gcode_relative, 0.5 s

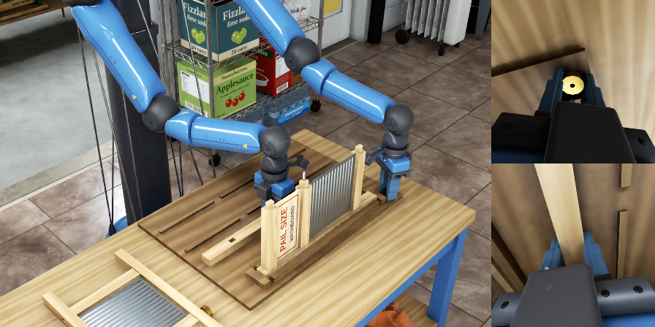R 557 -5 27, 0 0 -100, -100 -10 0, 30. L 672 300 27, 0 0 -100, 93 -37 0, 29. Base. Camera 1513 -850 1055, -65 51 -56, 63 78 -1

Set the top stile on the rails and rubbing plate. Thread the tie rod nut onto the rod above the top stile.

T1 G91 G1 X0.4 Y0.1 Z8.5 A0.0 B0.0 C0.0 S19.9
T2 G91 G1 X-0.3 Y0.0 Z8.4 A0.0 B0.0 C0.0 S19.2
